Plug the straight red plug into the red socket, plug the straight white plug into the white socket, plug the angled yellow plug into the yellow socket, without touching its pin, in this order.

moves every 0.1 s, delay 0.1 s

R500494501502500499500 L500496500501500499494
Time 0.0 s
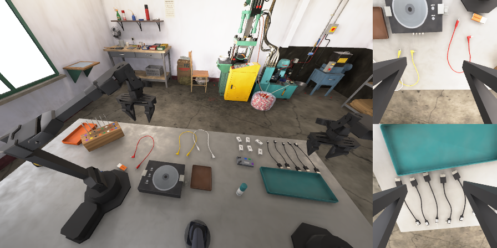C541 R650622333499600498404500527066 L453587356499600499404499527066

L495509497500501499500
L487531492498503500489
L481551489495505500500
L477563488494506501494
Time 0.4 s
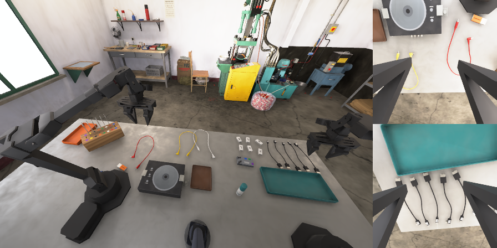C541 R650622333500600498404500527066 L451592355498600497404499529054

L477567488493506501500
L477569488493505502494
L477570488492505502500
L477573488491504502495
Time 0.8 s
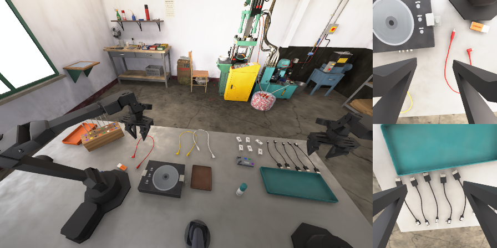C541 R650622333500600498404500527066 L443617351493599487407498536042

L477574488491504502500
L478573488492503501497
L478569488493503501500
L479562489494502501500
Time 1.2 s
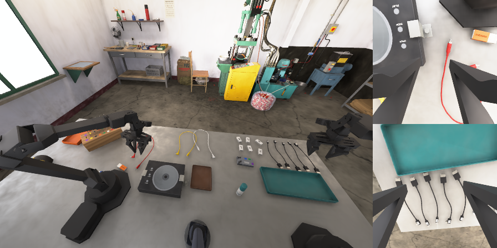C541 R650622333500600498404500527066 L437637348491597479408500540034

L478553490
L479544491
L482531493499500500500
L489518496
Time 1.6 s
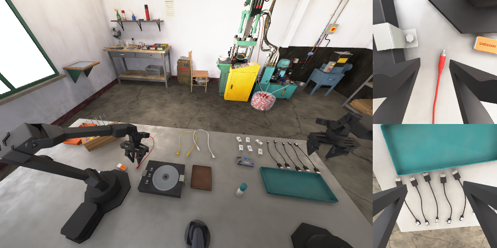C541 R650622333500600498404500527066 L431654344489596475409500541034

L494508498
hold
L499501500500501500493
L500506503500503500500
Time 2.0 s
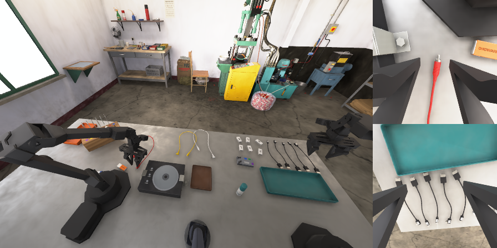C541 R650622333500600498404500527066 L429657343489596475409500541034

L500514507500506500493
L501521510500508500500
L501525510500509500500
L500525508
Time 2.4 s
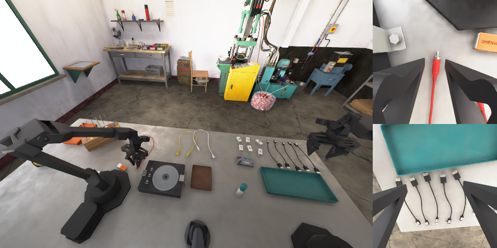C541 R650622333500600498404500527066 L429661345487596475412500547024

L500521505500504500500
L499515502
L499509501
hold
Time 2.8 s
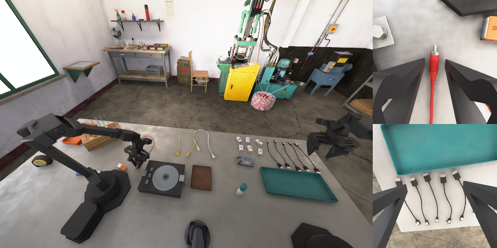C541 R650622333500600498404500527066 L429668347486596476414500551024

L499503500500500500494
hold
hold
hold
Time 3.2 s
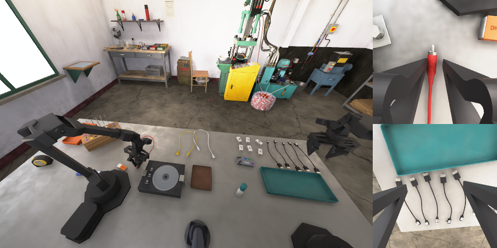C541 R650622333500600498404500527066 L428668347486596476414500551018

L502503499500500499482
hold
hold
hold
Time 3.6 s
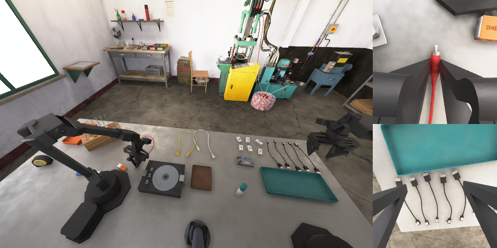C541 R650622333500600498404500527066 L427668348485596477414499551009

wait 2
R500494502 L509487510501500498500
L512473521502500498500
L518464529502499498500
L522463531502497499500
L532469527502493499500
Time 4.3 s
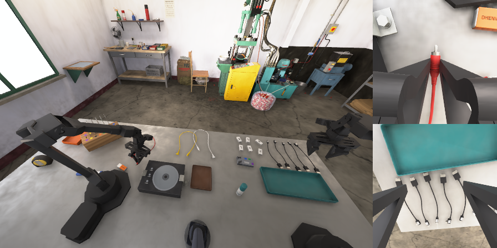C541 R650622333500600498404500527066 L430662352485596476414499551009

L544475521502489498500
L559482516501485498500
L569486512501482498500
L575489510501481498500
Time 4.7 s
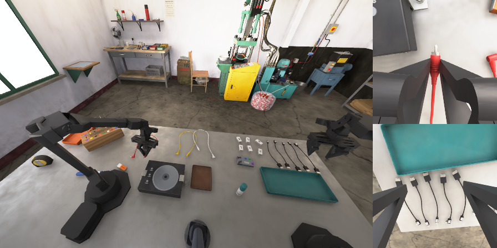C541 R650622333500600498404500527066 L446655358489596475407499536009

L575491507500481497500
L566493504500483497500
L553495501500486497500
L536496501
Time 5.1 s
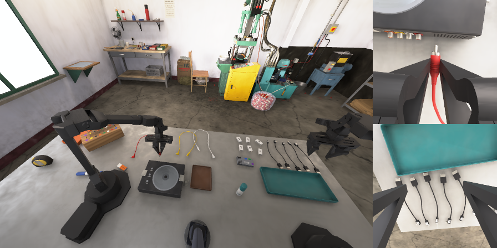C541 R650622333500600498404500527066 L464654359495596473402500518009

hold
hold
hold
L506505505502503501500
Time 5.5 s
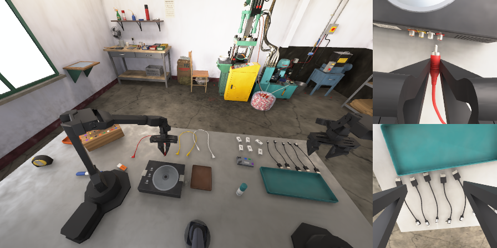C541 R650622333500600498404500527066 L469654359496596472401500514009

L504514506503507504500
L502521503502508505500
L501519498501507502500
L501510497500504496500
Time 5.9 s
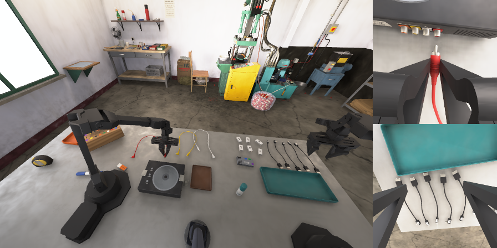C541 R650622333500600498404500527066 L469660359490596473402495519009

L500502496500502492500
hold
hold
L502492502502499496500
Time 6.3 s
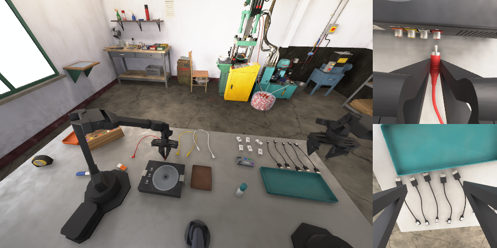C541 R650622333500600498404500527066 L469663358493596472402499521009

hold
L502492501502500497500
hold
L501492500501501496500
L502492499501501494500
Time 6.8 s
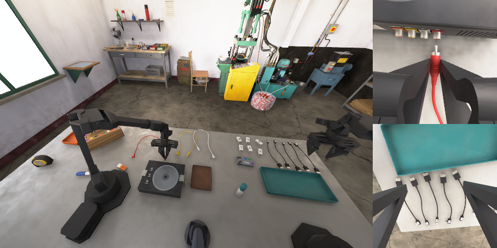C541 R650622333500600498404500527066 L469663358494596472402500521009

L502493498501501493500
L501493498501500492500
L501493497500500492500
L500493496500499492500
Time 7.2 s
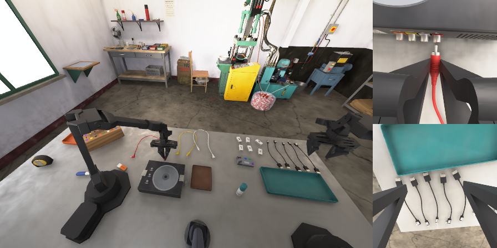C541 R650622333500600498404500527066 L469663357498596472403504522009

hold
hold
hold
hold
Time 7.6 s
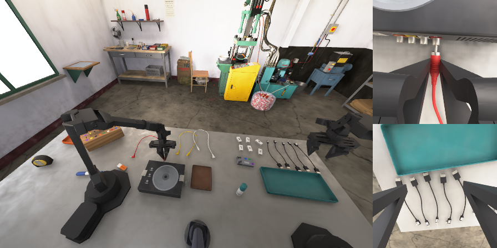C541 R650622333500600498404500527066 L468663356503596471403509521009

L502495498501501496500
L502497497500501495500
hold
hold
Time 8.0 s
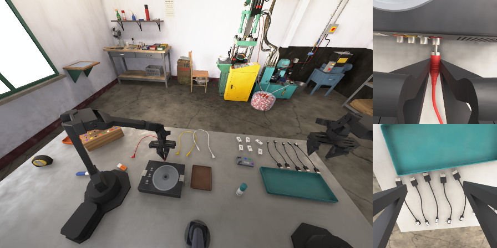C541 R650622333500600498404500527066 L468663356505596471403512521009

hold
hold
L501492498500501496500
L501490498499501495500
L501489498
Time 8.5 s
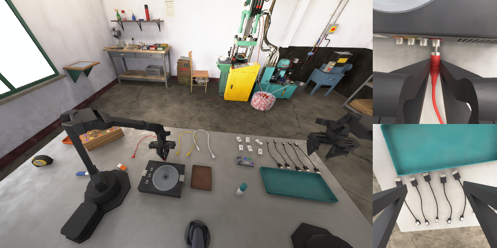C541 R650622333500600498404500527066 L468664355506595469403514522009

hold
hold
L501492493500500498500
L500495485499501499500
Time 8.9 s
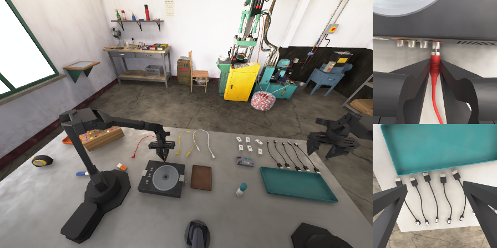C541 R650622333500600498404500527066 L468664355507595469404515522009

L498497477497502500500
L497498471496504502500
L495499465494506503500
L494500461493507505500
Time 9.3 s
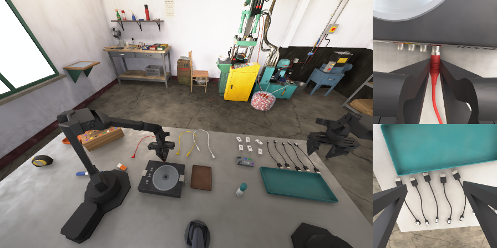C541 R650622333500600498404500527066 L468663353509595469403516520009

L494500461
hold
hold
hold
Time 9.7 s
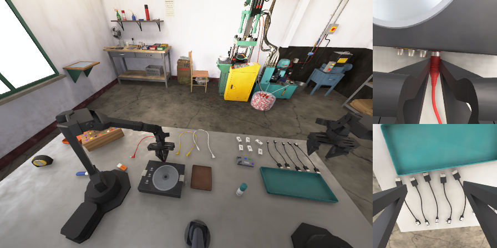C541 R650622333500600498404500527066 L468663352508595469403515521009

L498498480496505502500
L501497493499503500500
L502496503501502499500
L503496509503501498500
L504495511
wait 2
L503495507503500498511
L502495504502500498500
L502495503
L503493504
L505481508503499498500
L510469513503498498512
L521466518501494499500
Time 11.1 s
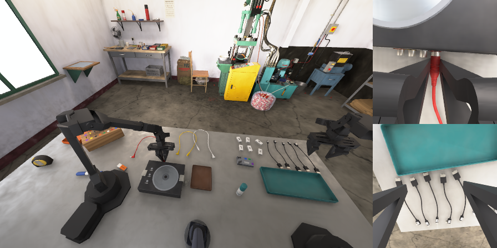C541 R650622333500600498404500527066 L468663352507595469403514521017

L535471522500490499504
L549480526498484501500
L561489529497480503504
L571493530497478503500
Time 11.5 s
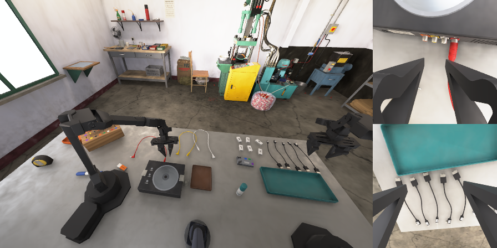C541 R650622333500600498404500527066 L475656358509595469402513512025

L575494531497477503503
L576495532496477503500
L576495532496477504500
L571497529496480503500
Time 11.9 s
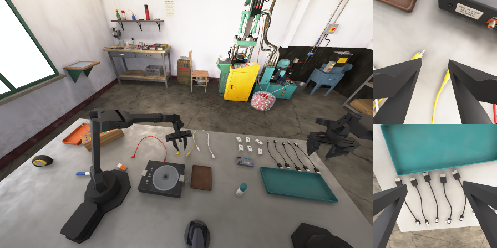C541 R650622333500600498404500527066 L496656367511594467401507485032

L564500525497484502500
L554505520499490500500
L544508516500495499503
L530504510
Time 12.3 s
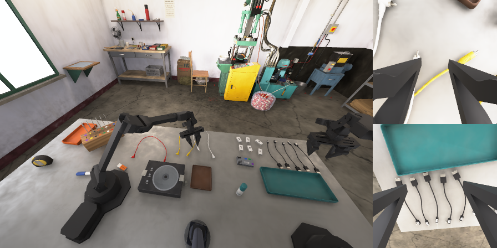C541 R650622333500600498404500527066 L517660376513593465407500464032

L518498506501499498500
hold
hold
hold
